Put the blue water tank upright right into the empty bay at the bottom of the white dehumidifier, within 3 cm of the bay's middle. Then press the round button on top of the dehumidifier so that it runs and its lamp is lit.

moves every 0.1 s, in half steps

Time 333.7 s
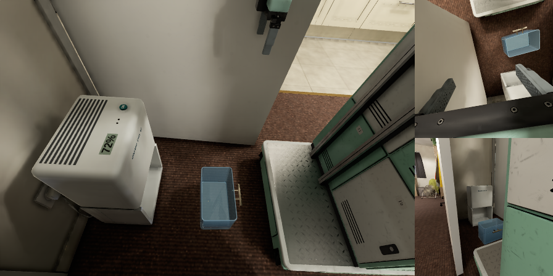C554 R546571393500600500497500400110e531429383

R501498498
R501500496500502500500
R499504489499508502492
R496510476499516502500
R494514462498522503492
R492520451496528505500
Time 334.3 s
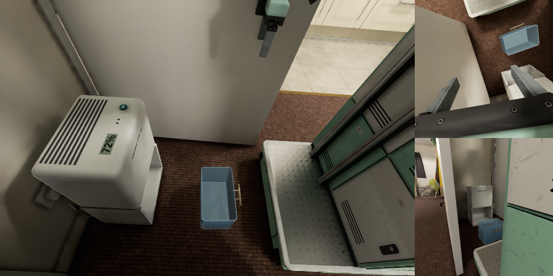C554 R545573389499600499487499401094e529431381

R491524443496534505492
R491528440496538505500
R494530440495538506493
R498532440494538505500
R500532442494538505492
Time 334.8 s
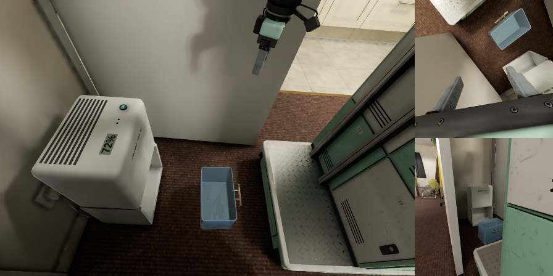C554 R543581374494600496457494410079e523440375

R499534439496538505500
R501534440496538505492
R504536440495538506500
R507536442494538505492
R509538439494538505500
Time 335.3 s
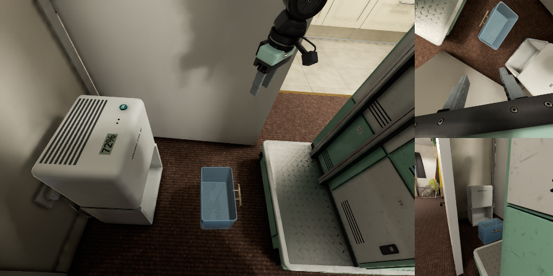C554 R543590359488599495429488430055e517454368

R509540439495538506493e482566468
R511542440496538505500
R512542441496538505492
R515544441495538506500
R518546441495536506492
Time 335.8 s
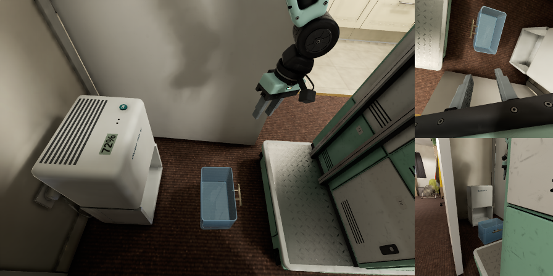C554 R545601344482598496411482458040e514471361

R521548440494536505500
R521546440494538505494
R523546444496536505500
R522544449496532505500
R519534459496526505500
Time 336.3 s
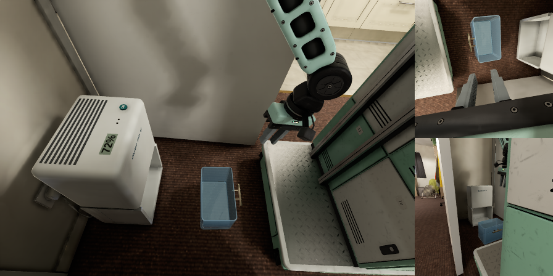C554 R551614330477597499403477489026e514492356

R514522473498518503500
R508512483499510502500
R502504494500504500497
R501500498500500500497
R500498500500500500497
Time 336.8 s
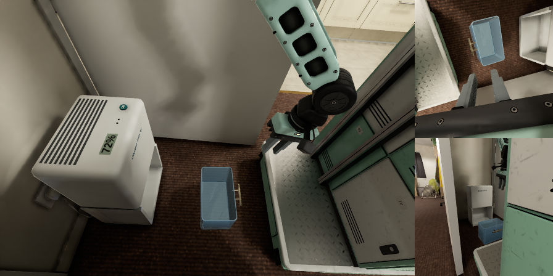C554 R552617326476597500403476498026e515498354

hold
R500498500500500500497
hold
hold
R503500500
R503504500
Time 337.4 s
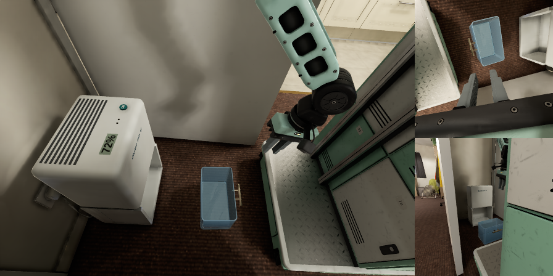C554 R552617326476597500403476498023e515498354

R500512500e500512497
R500520500e498520499
R500528500e498528499
R501534498e500534500
R501542498e500544500
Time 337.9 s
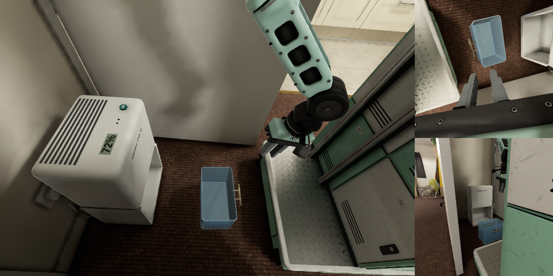C554 R552623326476597500403476498023e515504354

R503550500e502550501
R500550500e502550501
R500546500e500544500
R502540501e500542500
R503540500e500542500
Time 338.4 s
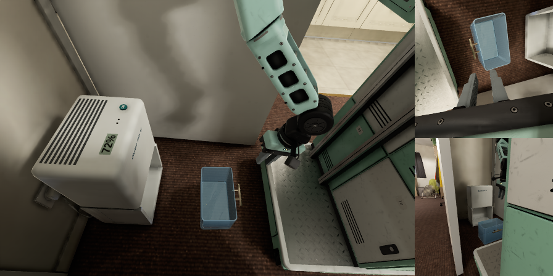C554 R552636326476597500403476498023e516516354

R501538498e500540500
R501538498e500538500
R500534500e500534500
R502530501e500532500
R500532500e500534500
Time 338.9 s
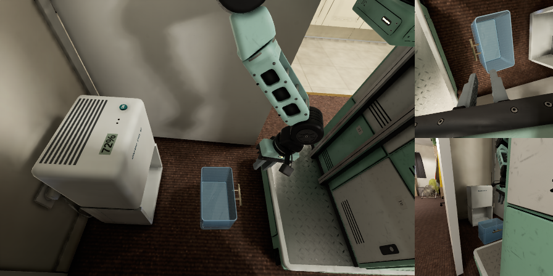C554 R552645326476597500403476498023e516526354

R501534498e500536500
R500536500e500538500
R502538501e500540500
R500540500e500542500
R501540498e500540500
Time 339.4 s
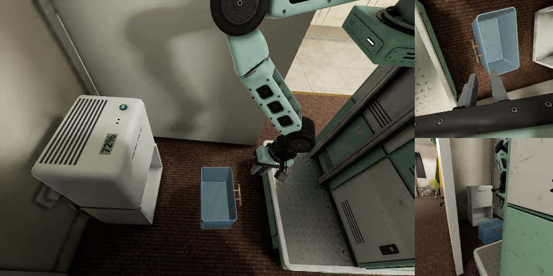C554 R552655326476597500403476498023e516536354

R501536498e500538500
R500536500e500538500
R500538500e500540500
R500540500e500540500
R502534501e500536500
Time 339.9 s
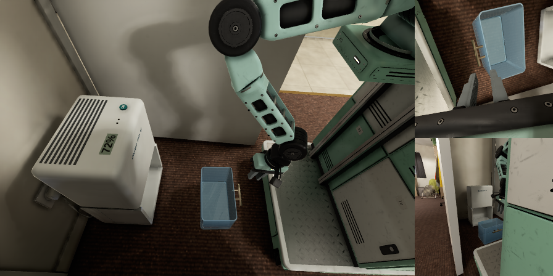C554 R552665326476597500403476498023e516546354

R502534501e500536500
R501536498e500538500
R501538498e500540500
R500540500e500540500
R500538500e500540500
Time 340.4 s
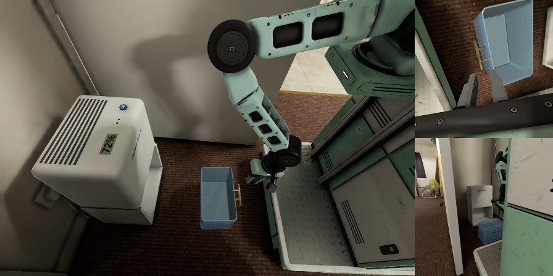C554 R553675326476597500403476498023e516555354

R500538500e500540500
R500538500e500538500
R500534500e500536500
R501538498e500538500
R501536498e500538500
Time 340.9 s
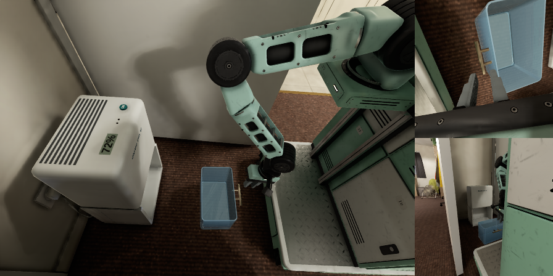C554 R553684326476597500403476498023e516565354

R500536500e500536500
R500532500e500534500
R500534500e500534500
R502530501e500532500
R502526501e497528500
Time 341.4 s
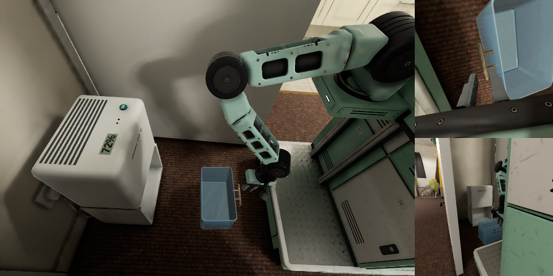C554 R552693326476597500403476498023e516574354

R500518500e497522500
Re497510500
R498502499
hold
hold
hold
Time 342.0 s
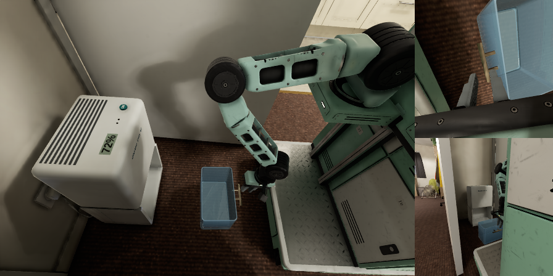C554 R552696326476597500403476498023e515577354

R497514500
R493530500
R484554498
R480572497
R480580497
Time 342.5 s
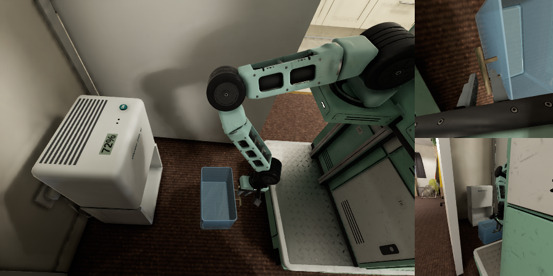C554 R549708326476597500403476498023e517584354

R481574498
R486558499
R490540500
R496520499
R497506500499500502500
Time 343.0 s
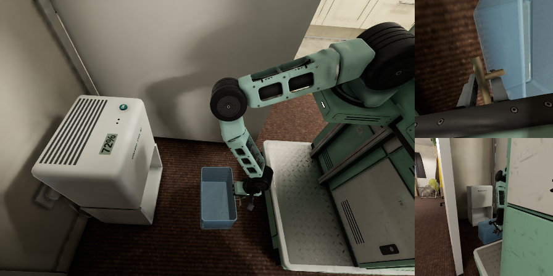C554 R546720325476597500403476498023e520593353

hold
R499498502500500500477
hold
R500500500
hold
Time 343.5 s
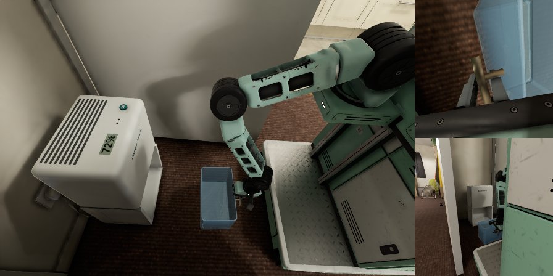C554 R546720325476597500403476498014e520593353

hold
hold
hold
hold
R500496500498500506500
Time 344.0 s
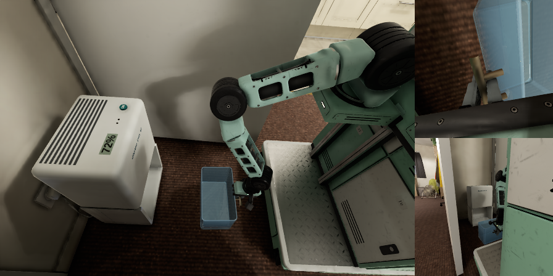C554 R546720325476597500403476498011e520593353

R497492500499500512500
R493484500500500523500
R486474502500500530500
R467466507498500532500
R438460515499502527500
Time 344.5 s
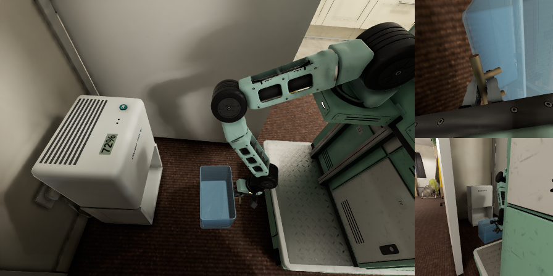C554 R541715326459591498409459498011e521595354

R407458522500504520500e482452514
R396460526500504510500
R384466526500504507500
R383472524501506508500
R389480520501506511500
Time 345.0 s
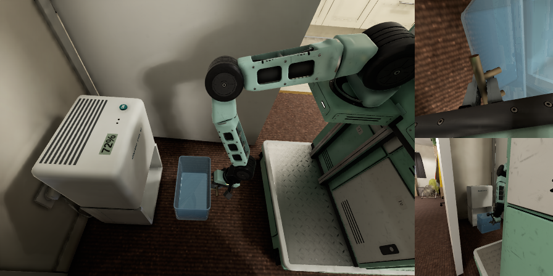C554 R514708332455589500411455502011e516580360

R401484514
R427488509
R451490505
R478494503502502507500
R492494501
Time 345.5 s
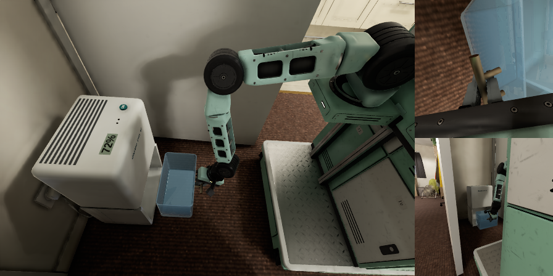C554 R500707334453588502412453503011e515575361

hold
hold
R500494500499500504500
hold
hold
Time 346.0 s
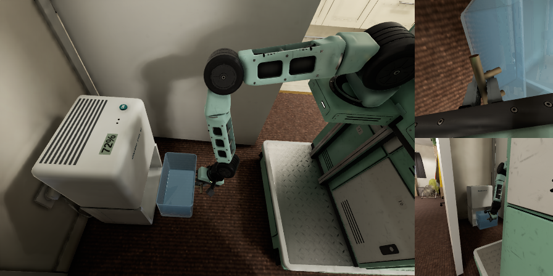C554 R500707334453589501412453503011e515575361

hold
hold
hold
R498492499
hold
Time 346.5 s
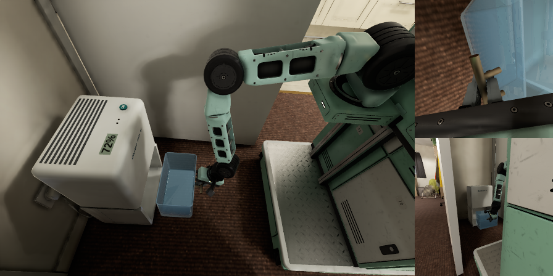C554 R500707334453588501412453503011e515575360

hold
hold
R486496502
R466496502
R435496503500500503500
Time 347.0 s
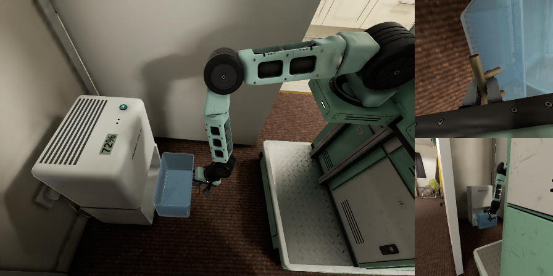C554 R496707334454589501411454503011e515575360

R415496502
R394496504
R385498505
R382500505501500506500
R391504507502500501500
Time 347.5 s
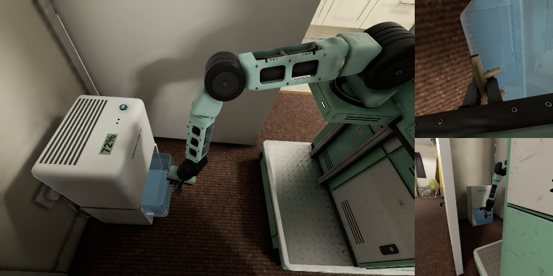C554 R469709335457590501410457503011e515575354

R417508507503500492500
R445510506501500486500
R468510498499500484500e527538397
R478512499499500482540e530546422
R488506496500500487540
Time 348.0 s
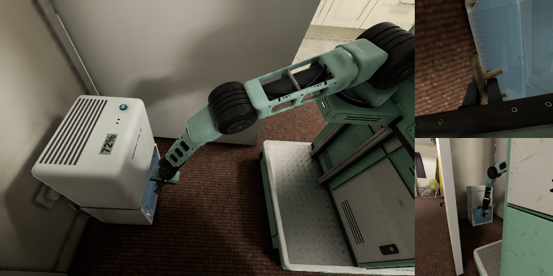C554 R457712335469595500405469503012e520582333

R500502503503500492540
R503502502502500497540
R503502502501498498540
R500498503502500501521
hold
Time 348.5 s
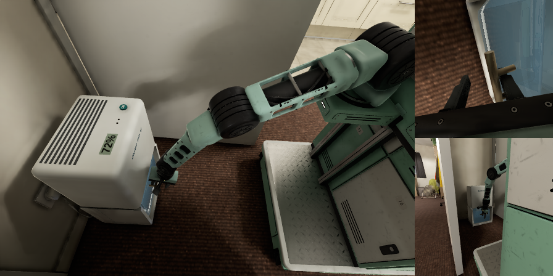C554 R457712335471596501405471503051e521584331

hold
hold
hold
hold
hold
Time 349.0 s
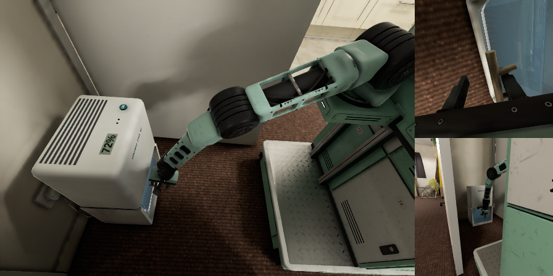C554 R457712335471596501405470503056e521584331

R500498500
hold
R503488500
R507474500
R514448501
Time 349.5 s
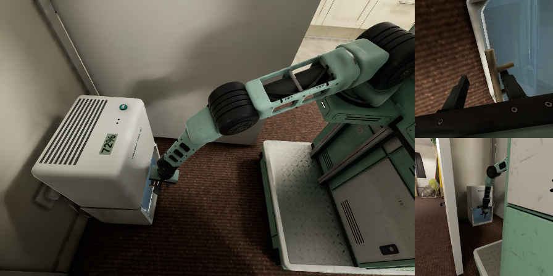C554 R458709335470596501405470503056e520581331

R522426501500500500494
R520402507
R515394514500500497487
R509386522
R507386523500500497494
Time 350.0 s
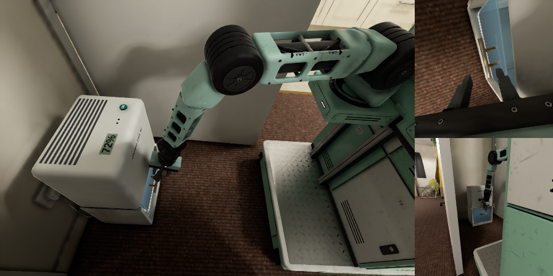C554 R462684339471596501404471503037e515553337

R505386526
R505386526501500498494
R505388526
R503388525500500497493
R504388528
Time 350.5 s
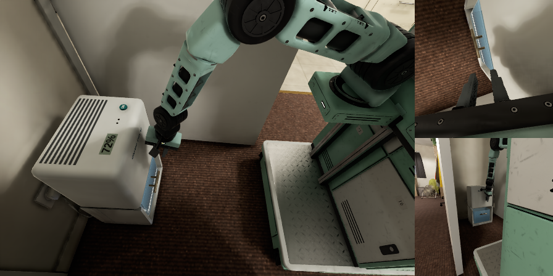C554 R463655345472596500404472503024e520527339

R505386526501500498494
R504388524501500498500
R504386524501500498493
R503386525
R503388525498500499496
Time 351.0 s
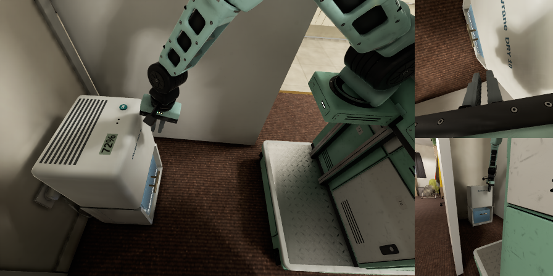C554 R464627352473596501404473503005e530506336

R495388526498500499500
R484392528501500498495
R456402524
R431422520
R409454516
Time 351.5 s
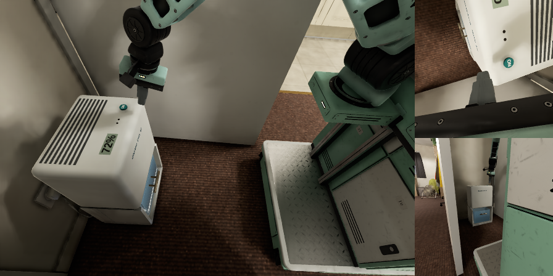C554 R453603358474597501404474503000e537498336

R399484510
R415518505
R446542501
R476546499
R491534498
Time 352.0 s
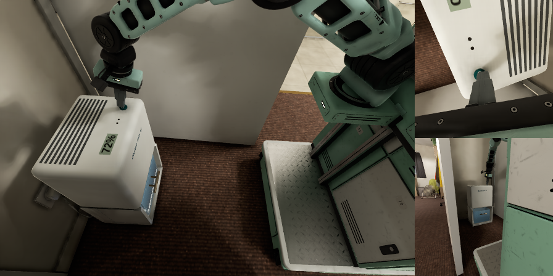C554 R438610359474597501403474503000e526513338

R498520499
R502516501
R502512501500500500500
hold
R502498501
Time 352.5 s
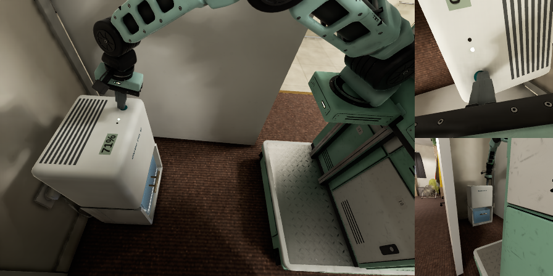C554 R438611359474597501403474503000e525514339

R503480500500500500540
R515450494500500500540
R531424483500500500540
R549418472500500500540
R565428464500500500540
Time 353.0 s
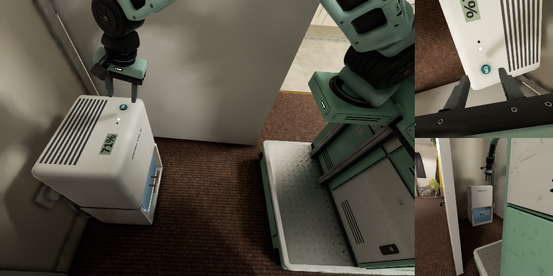C554 R445597355474597500403474503068e532504336

R560446468500500500540
R543464477500500500529
R524482488
hold
hold
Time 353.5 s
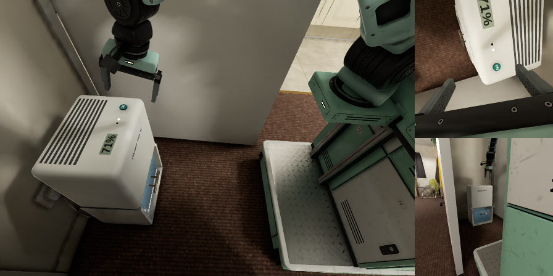C554 R453591351474597500404474503110e541494333

hold
hold
hold
hold
hold
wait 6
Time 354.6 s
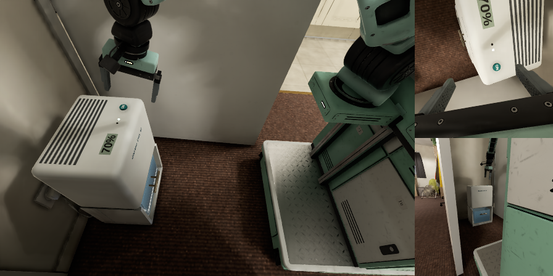C554 R452591351474597500403474503110e541494333

hold
hold
hold
hold
hold
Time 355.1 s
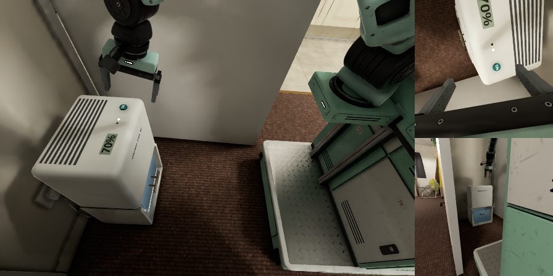C554 R452591351474597500403474503110e541494333

done
